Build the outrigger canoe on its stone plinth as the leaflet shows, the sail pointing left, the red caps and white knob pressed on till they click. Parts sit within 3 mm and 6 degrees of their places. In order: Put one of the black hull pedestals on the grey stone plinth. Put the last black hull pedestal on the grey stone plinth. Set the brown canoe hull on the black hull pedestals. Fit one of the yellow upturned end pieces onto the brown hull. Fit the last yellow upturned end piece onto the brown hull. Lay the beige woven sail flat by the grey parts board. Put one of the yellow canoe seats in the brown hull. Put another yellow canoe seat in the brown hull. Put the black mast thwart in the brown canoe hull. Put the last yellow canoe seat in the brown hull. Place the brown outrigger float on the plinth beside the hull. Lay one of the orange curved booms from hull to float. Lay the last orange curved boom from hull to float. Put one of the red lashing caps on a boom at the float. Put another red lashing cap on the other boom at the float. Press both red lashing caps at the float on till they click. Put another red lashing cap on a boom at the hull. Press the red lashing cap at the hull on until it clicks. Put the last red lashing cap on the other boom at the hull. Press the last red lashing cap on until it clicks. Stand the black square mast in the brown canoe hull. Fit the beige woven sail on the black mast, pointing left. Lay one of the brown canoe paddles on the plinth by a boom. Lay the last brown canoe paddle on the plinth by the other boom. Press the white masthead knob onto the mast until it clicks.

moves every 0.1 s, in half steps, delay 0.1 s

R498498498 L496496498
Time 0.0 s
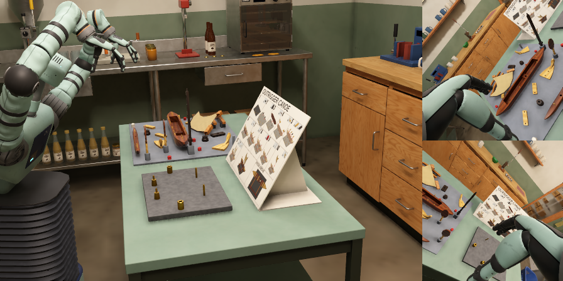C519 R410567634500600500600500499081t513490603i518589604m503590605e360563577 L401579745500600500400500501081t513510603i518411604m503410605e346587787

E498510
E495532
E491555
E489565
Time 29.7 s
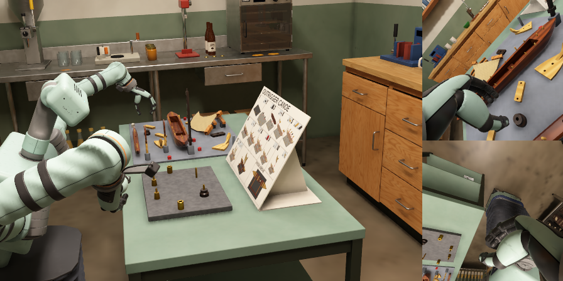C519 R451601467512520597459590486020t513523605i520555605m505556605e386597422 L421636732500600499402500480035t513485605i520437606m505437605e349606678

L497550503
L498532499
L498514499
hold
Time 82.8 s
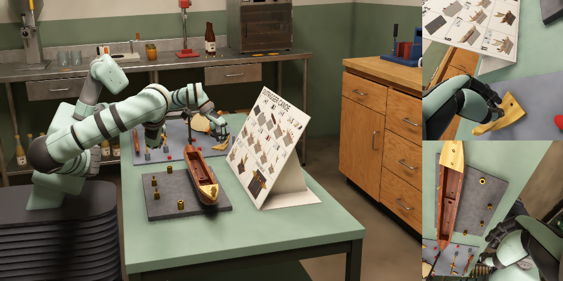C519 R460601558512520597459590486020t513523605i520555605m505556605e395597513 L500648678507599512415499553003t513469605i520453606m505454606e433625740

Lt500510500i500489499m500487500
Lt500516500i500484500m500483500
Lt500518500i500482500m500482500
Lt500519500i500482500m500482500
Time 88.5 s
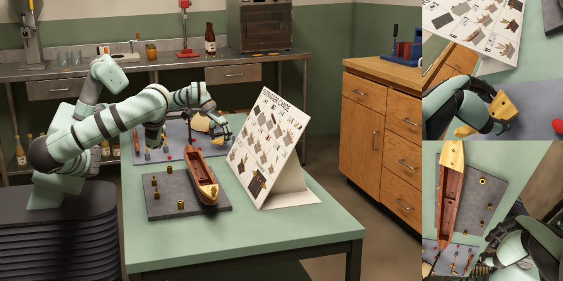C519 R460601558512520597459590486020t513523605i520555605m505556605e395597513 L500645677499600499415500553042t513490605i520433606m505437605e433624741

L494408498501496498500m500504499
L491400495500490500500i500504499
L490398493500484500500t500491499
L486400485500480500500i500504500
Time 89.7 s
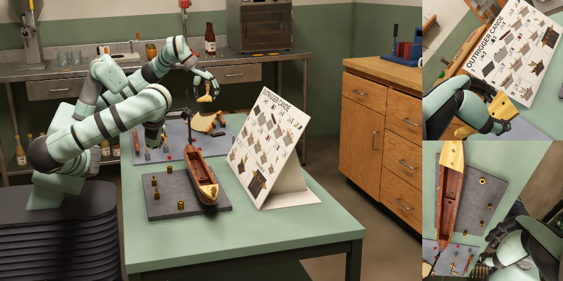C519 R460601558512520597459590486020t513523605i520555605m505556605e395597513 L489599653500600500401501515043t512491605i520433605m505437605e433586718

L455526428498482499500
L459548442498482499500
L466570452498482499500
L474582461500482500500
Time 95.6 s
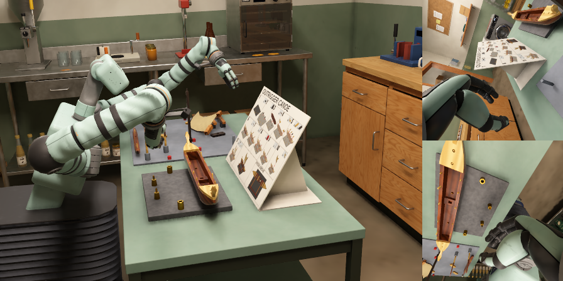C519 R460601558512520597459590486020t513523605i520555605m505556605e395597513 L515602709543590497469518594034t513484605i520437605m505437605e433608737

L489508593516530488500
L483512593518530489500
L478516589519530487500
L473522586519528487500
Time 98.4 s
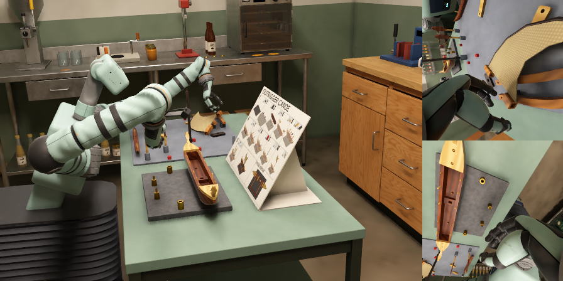C519 R460601558512520597459590486020t513523605i520555605m505556605e395597513 L500635755566575496537472588042t513493606i518426607m505452594e421626753

Lt500512498i496490497m501506477
Lt500507498i498496498m501502492
Lm501500496
Lm500500497
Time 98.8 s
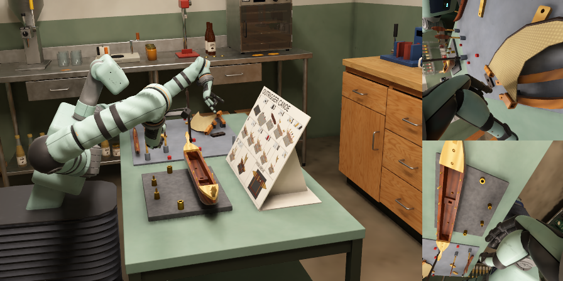C519 R460601558512520597459590486020t513523605i520555605m505556605e395597513 L500635755566575496537472588057t513509604i513415605m505464565e421626753

hold
Lt500494501i500505500
Lt500489501i499511500
Lt500487501
Lt500488500i500506499
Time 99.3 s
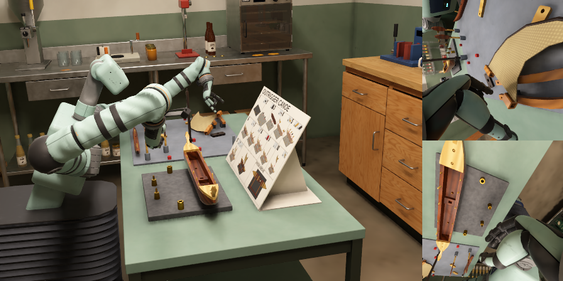C519 R460601558512520597459590486020t513523605i520555605m505556605e395597513 L500635755566575496537472588050t513505604i513421607m505463562e421626753

Lt500488500i500507499
Lt500488500i500511500
Lt500497500i500503500
Lt500493499i501506499m500500497
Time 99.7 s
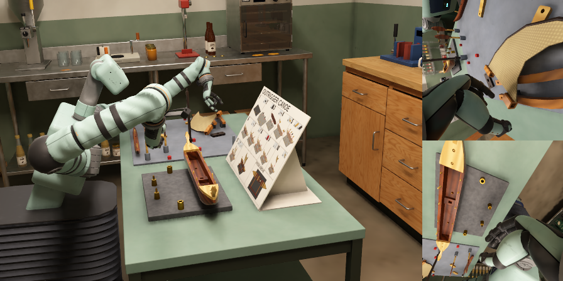C519 R460601558512520597459590486020t513523605i520555605m505556605e395597513 L500635755566575496537472588029t513490605i513432605m505463562e421626753

Lt500499500i500503500m500501500
Lt500497500m500500501
Lt500498500i500503500m500500501
Lt500499500i499500500m500500501
Li500499500
L498498501502500499500i500499500
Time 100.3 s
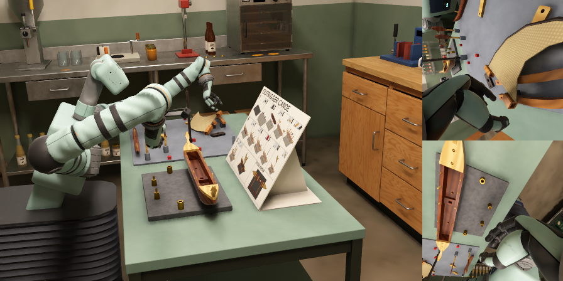C519 R460601558512520597459590486020t513523605i520555605m505556605e395597513 L500635755566575496537472588021t513485604i513438605m505464562e421626753

hold
hold
L494510500
L492524500
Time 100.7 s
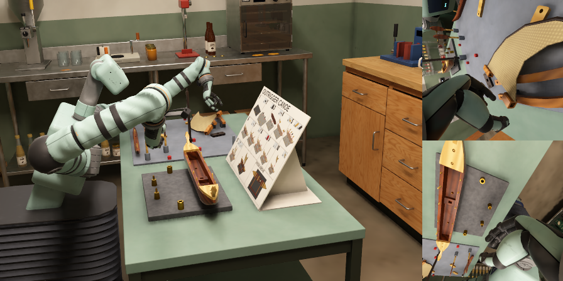C519 R460601558512520597459590486020t513523605i520555605m505556605e395597513 L500635755566575497537471588022t513485604i513437605m505464563e421627754

L494526500
L496522501
L498516499
L498510499
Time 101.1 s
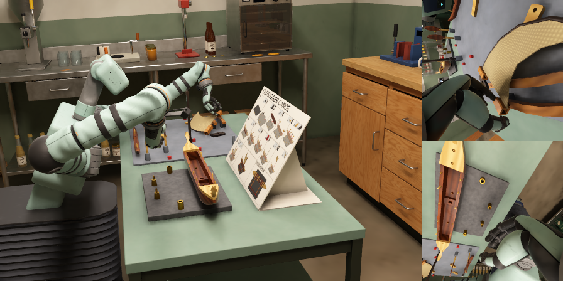C519 R460601558512520597459590486020t513523605i520555605m505556605e395597513 L499641755566575497537471588022t513485604i513437605m505464563e420631755

L496504499
hold
hold
Lt500497500i500503500
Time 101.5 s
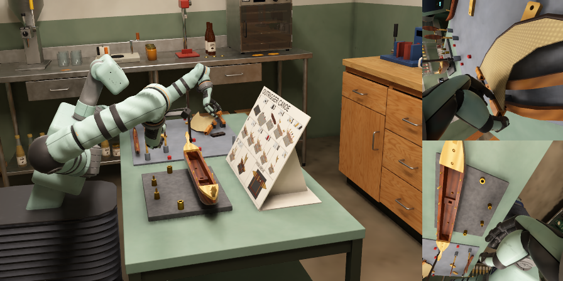C519 R460601558512520597459590486020t513523605i520555605m505556605e395597513 L499642755566575497537471588022t513485604i513437605m505464563e419632755

Lt500495500i500505500
hold
Lt500496500i500505500
Lt500496500i500505500
Lt500496500i500505500
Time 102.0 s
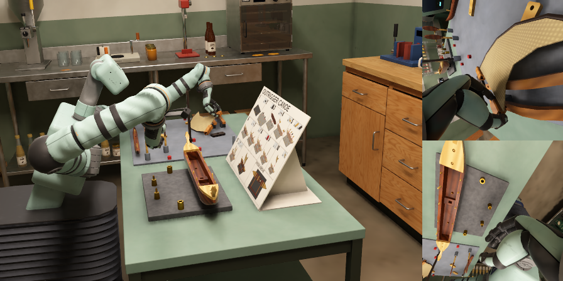C519 R460601558512520597459590486020t513523605i520555605m505556605e395597513 L499642755566575497537471588014t513480605i513443605m505464563e419632755

Lt499496500i500505500
Lt499496500i500505500
Lt500495499i501506499
Lt502483494i503517493m500500498
Lt503473488i505527487m500500497
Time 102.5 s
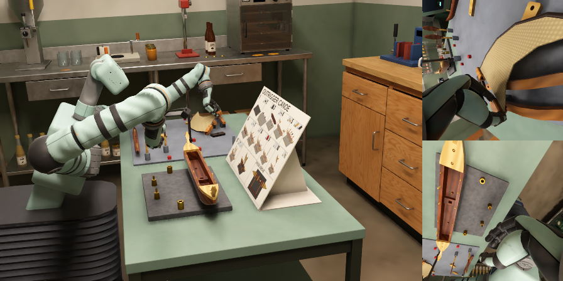C519 R460601558512520597459590486020t513523605i520555605m505556605e395597513 L499642755566575497537471588008t513477605i513447606m505464563e419632755

Lt503470486i505528485
Lm500500497
L498492499
L498488499m500500497
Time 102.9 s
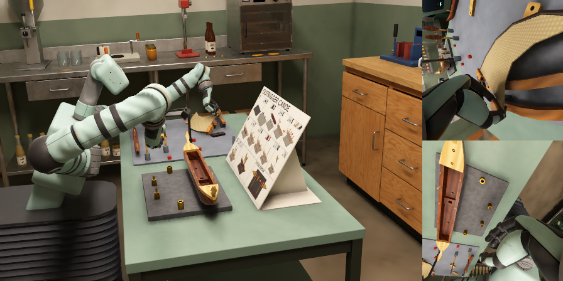C519 R460601558512520597459590486020t513523605i520555605m505556605e395597513 L499642755566575497537471588005t514474604i513449605m505464559e419631755

L498482499i505528485
L496476501
L496470501t502473488m500500497
L496468499
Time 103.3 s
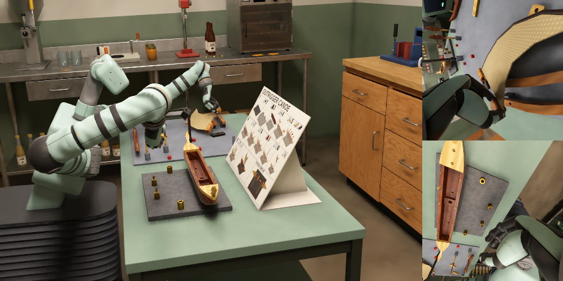C519 R460601558512520597459590486020t513523605i520555605m505556605e395597513 L499638755566575497537471588004t514473603i514449605m505464556e420628754

L498468499
L498472499
L496482499m500499499
hold
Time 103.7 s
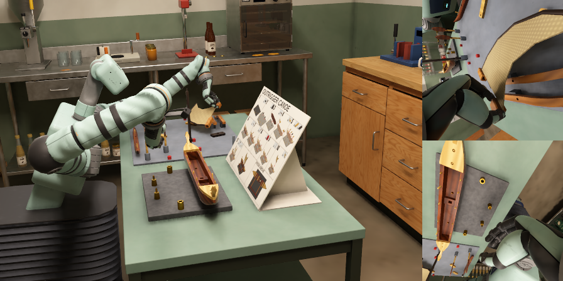C519 R460601558512520597459590486020t513523605i520555605m505556605e395597513 L499633755566575497537471588004t514473603i514449605m505464554e421625754

hold
hold
L498476499503506497500
L498454499505512491500
L497440497508514488500
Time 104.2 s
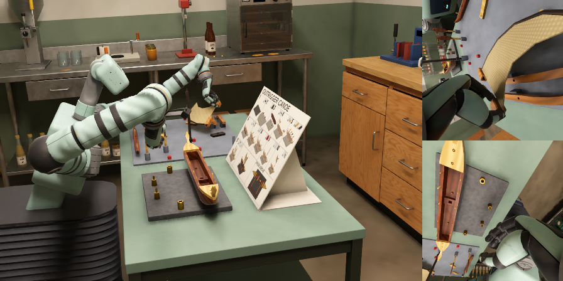C519 R460601558512520597459590486020t513523605i520555605m505556605e395597513 L499629755567574496540469586005t514473603i514449605m505463553e422621752

L500432494510516486500
L505430491513518485500
L508430488513518485500
L511432483513516485500
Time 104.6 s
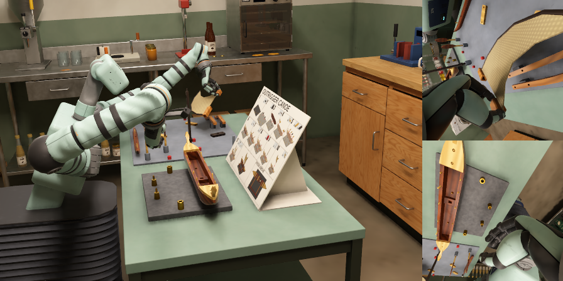C519 R460601558512520597459590486020t513523605i520555605m505556605e395597513 L501617754573568493546459579005t514473603i514449605m505463553e424613749

L517434478513516483500
L521438473513516483500
L521446464515514484500
L521454456515514484500e509442442
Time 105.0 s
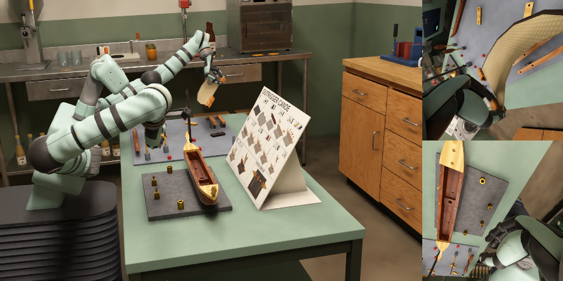C519 R460601558512520597459590486020t513523605i520555605m505556605e395597513 L505603749580559488550447568005t514473603i514449605m505463553e428597738

L523462450515514484500e507458448
L525468445516512482500e516504482
L526478441516512482500e524542503
L523490438515512484500e520552510
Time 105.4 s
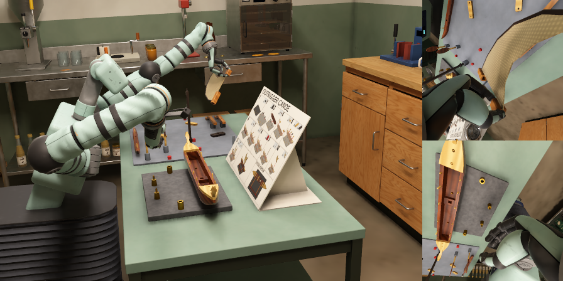C519 R460601557512520597459590486020t513523605i520555605m505556605e395597513 L512593738585550486549433556005t514473603i514449605m505463553e430589729

L516490438514512481500e518544510
L511498434513512483500
L510498432513512483500
L508500431516512482500
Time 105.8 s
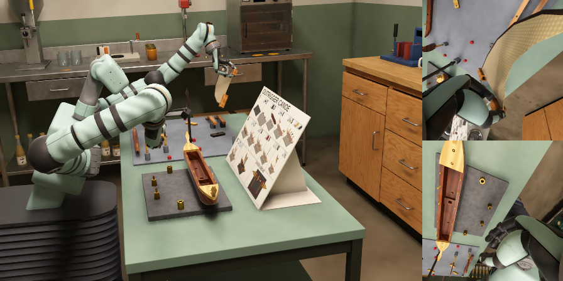C519 R460601558512520597459590486020t513523605i520555605m505556605e395597513 L517592724590541484544421542005t514473603i514449605m505463553e434599730

L503500432516510482500
L501500432514510481500
L500500431516510482500
L495500432516510482500
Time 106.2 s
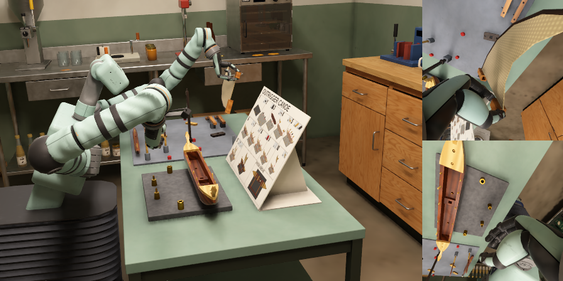C519 R460601558512520597459590486020t513523605i520555605m505556605e395597513 L520592706594529481533410527005t514473603i514449605m505463553e437608729

L491502433516508482500
L486504433516506482500
L482506434518506482500
L477510437518508482500
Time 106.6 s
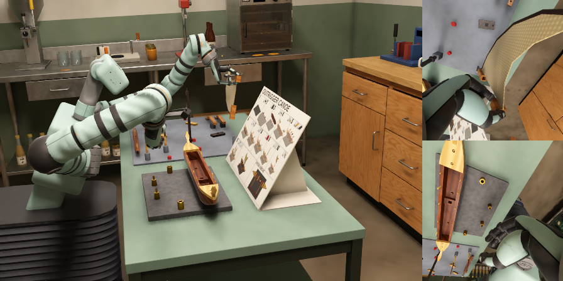C519 R460601558512520597459590486020t513523605i520555605m505556605e395597513 L519593693596520480523404515005t514473603i514449605m505463553e439612728

L474516440516506482500
L473526450515504484500
L478536462515504486500
L487536480509504490500
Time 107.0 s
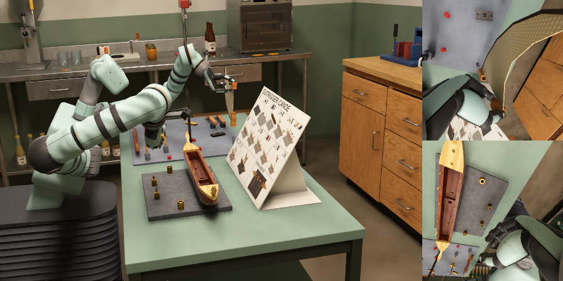C519 R460601557512520597459590486020t513523605i520555605m505556605e395597513 L513598678597508477508400499005t514473603i514449605m505463553e440620727

L493528494
L496514501
hold
hold
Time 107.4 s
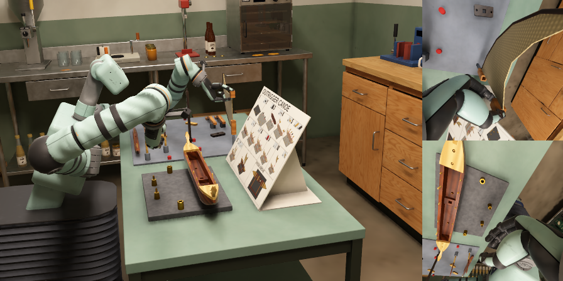C519 R460601558512520597459590486020t513523605i520555605m505556605e395597513 L513603676597506476505400497005t514473603i514449605m505463553e440623728

hold
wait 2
L497496503
L496496505
hold
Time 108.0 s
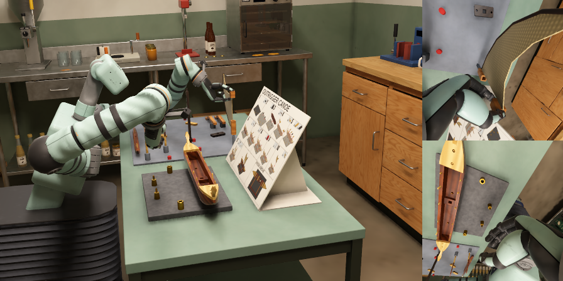C519 R460601558512520597459590486020t513523605i520555605m505556605e395597513 L513603677597506476506400497005t514473603i514449605m505463553e440623728

hold
hold
L498500501
L498502499
L498504499
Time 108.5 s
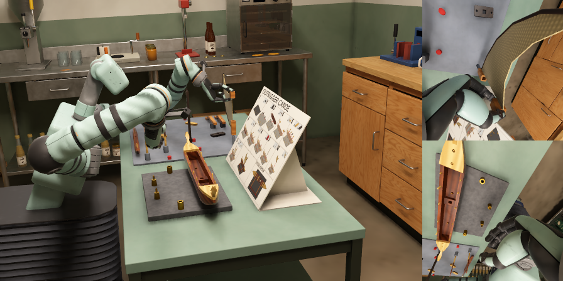C519 R460601558512520597459590486020t513523605i520555605m505556605e395597513 L513604677597506476506400497005t514473603i514449605m505463553e440624728

L496504501
L496506501
L498506501
L498506501e502516494
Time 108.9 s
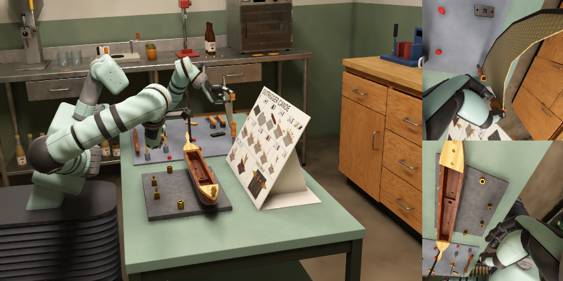C519 R460601558512520597459590486020t513523605i520555605m505556605e395597513 L513606677597506476506400497005t514473603i514449605m505463553e440625728

hold
L498498501
L497498503
hold
hold
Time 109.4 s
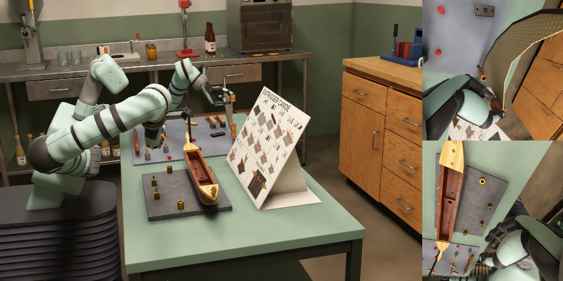C519 R460601558512520597459590486020t513523605i520555605m505556605e395597513 L513607677597506476506400497005t514473603i514449605m505463553e440627728

L496504501500502500500
L496512501
L498520501
L498524501
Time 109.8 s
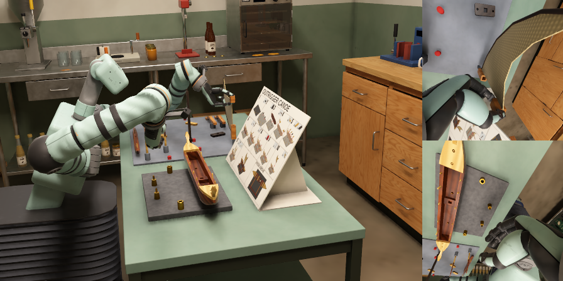C519 R460601558512520597459590486020t513523605i520555605m505556605e395597513 L512608677597506476506400497005t514473603i514449605m505463553e440628729

L498524501
L498524501
L496518501
L498512501
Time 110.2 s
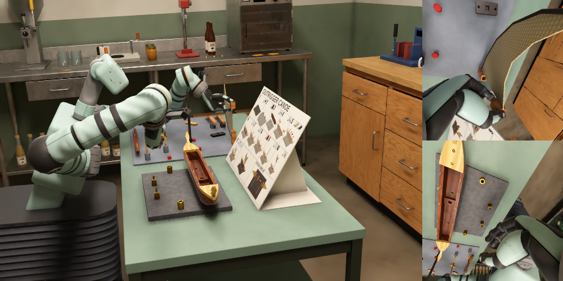C519 R460601558512520597459590486020t513523605i520555605m505556605e395597513 L513614677597506475506400497005t514473603i514449605m505463553e439632730

L498510501
L498510501
hold
hold
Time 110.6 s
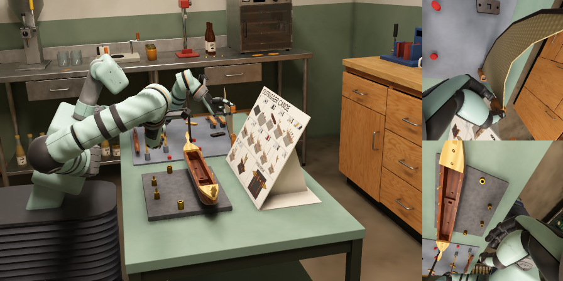C519 R460601558512520597459590486020t513523605i520555605m505556605e395597513 L513618677597506475506400497005t514473603i514449605m505463553e438635730

L496498501t502479492i504523490
Lt501493498i501508497
L498498501t500501500i501500500
Lt501501500i501499500
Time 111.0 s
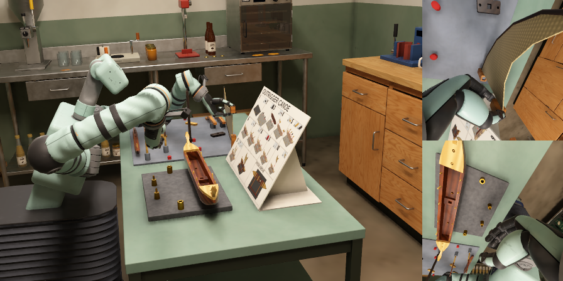C519 R460601558512520597459590486020t513523605i520555605m505556605e395597513 L512618677597506475506400497006t514474604i513448605m505463553e438635730

Lt500501500i500498500
Lt500501500i500498500
Lt500505500i500494500m500500501
Lt499507500i499492500m500501505
Lt499507500i499494500m500500505
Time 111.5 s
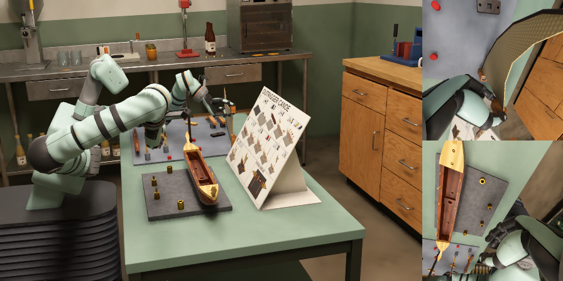C519 R460601558512520597459590486020t513523605i520555605m505556605e395597513 L512618676597506475506400497014t514479604i514443605m505463554e438635730

Lt499503500m500500505
L495496503m500500505
L484496506
L468496509
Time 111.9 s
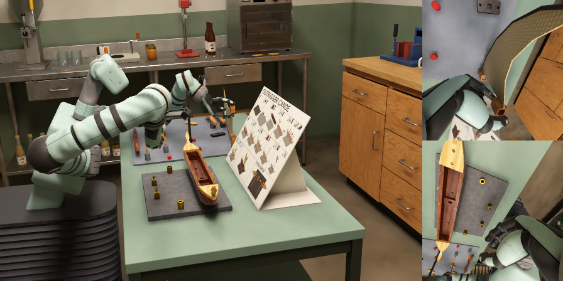C519 R460601558512520597459590486020t513523605i520555605m505556605e395597513 L512618677597506475506400497020t513484604i513438605m505463561e438635731

L454494514
L447492516
L450492514e484504525
L457494512e487504521
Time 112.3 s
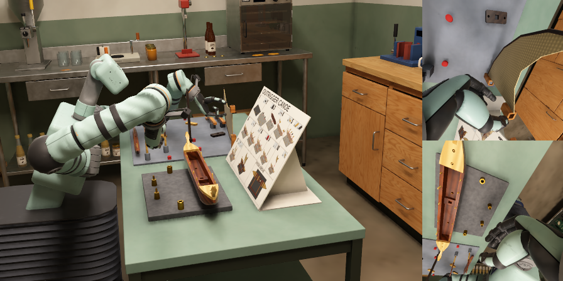C519 R460601558512520597459590486020t513523605i520555605m505556605e395597513 L504617679597506476505400497020t513484604i513438605m505463562e435634736

L475496507
L491498503
hold
hold
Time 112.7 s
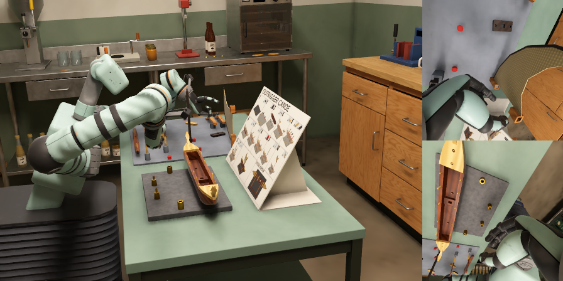C519 R460601558512520597459590486020t513523605i520555605m505556605e395597513 L498617680597506476506400497020t513484604i513438605m505463562e433634739

hold
L498496501e492480514
Le483456528
Le478446531
Le479448527
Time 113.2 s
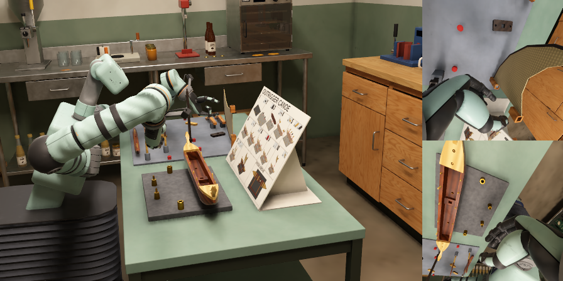C519 R460601558512520597459590486020t513523605i520555605m505556605e395597513 L498617680597506476506400497020t513484604i513438605m505463562e431628743

hold
Le497492503
hold
hold
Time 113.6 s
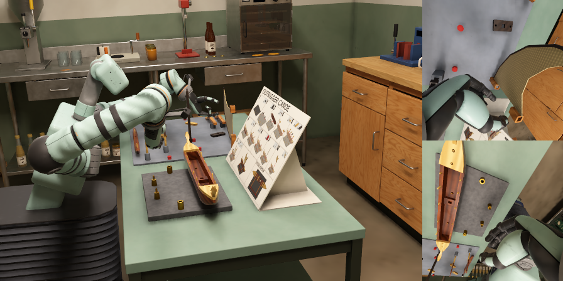C519 R460601558512520597459590486020t513523605i520555605m505556605e395597513 L498617680597506476506400497020t513484604i513438605m505463562e428621746

L495496503
L492490506495500503500
L486488513489500507500
L480496525485500514500
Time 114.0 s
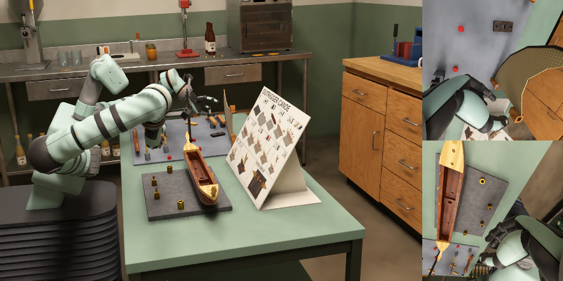C519 R460601558512520597459590486020t513523605i520555605m505556605e395597513 L497617681597507476507400498020t513484604i513438605m505463562e428620747

L476508539480498519500
L472516544477496522500
L471520548474494524500t500503500i500496500
L471520548474492526500t500509500i500491500
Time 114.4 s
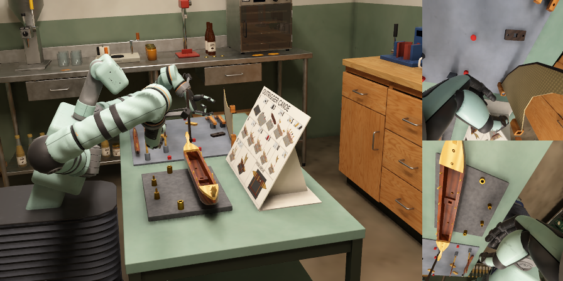C519 R460601558512520597459590486020t513523605i520555605m505556605e395597513 L492619689595518475522404515020t513484604i513438605m505463562e419621755

L469520547474492526500t500514500i500486500
L468520545474492526500t500517500i500484500
L468520545476490526500i500488500
L465522542476490524500t500507500i500494500
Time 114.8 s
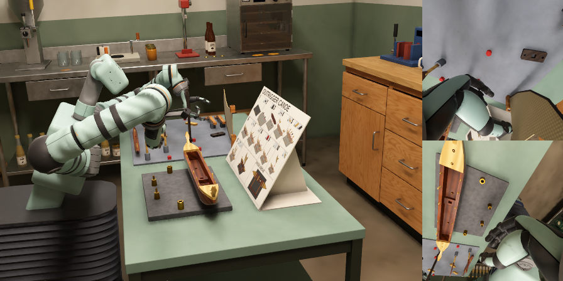C519 R460601558512520597459590486020t513523605i520555605m505556605e395597513 L486624698593529477536413534040t513497604i513424605m505463562e411622761

L461522539476488524500
L457522533476486524500
L453522526476486524500
L449522516476486524500
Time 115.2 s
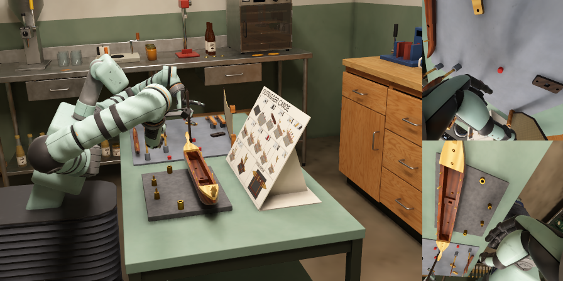C519 R460601558512520597459590486020t513523605i520555605m505556605e395597513 L476631707588543479547431555050t513504604i513418605m505463562e395622769

L448520507478486525500
L446518499478484525500
L447516489478484525500
L455512476478482525500
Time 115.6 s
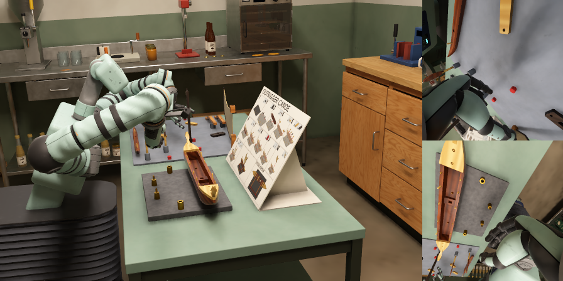C519 R460601558512520597459590486020t513523605i520555605m505556605e395597513 L466635708582553480550449570050t513504604i513418605m505463562e386620771

L468506466478480525500
L498498464481480523500
L527488471481480523500
L547484483481480523500
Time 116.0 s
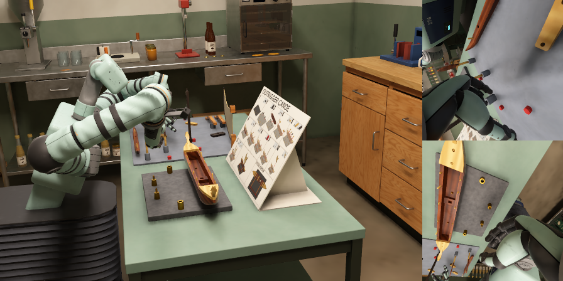C519 R460601558512520597459590486020t513523605i520555605m505556605e395597513 L460637702574565483546470584050t513504604i513418605m505463562e386619771

L554482495481478522500
L553482510484476520500
L553482520484476520500
L547486531484476520500
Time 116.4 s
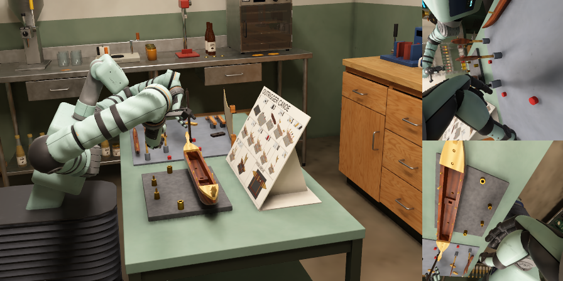C519 R460601558512520597459590486020t513523605i520555605m505556605e395597513 L472635700564575485534490593050t513504604i513418605m505463562e398622768

L542492542486474521500
L529498550488472519500
L516500557488472519500
L505502560488472519500e481490507
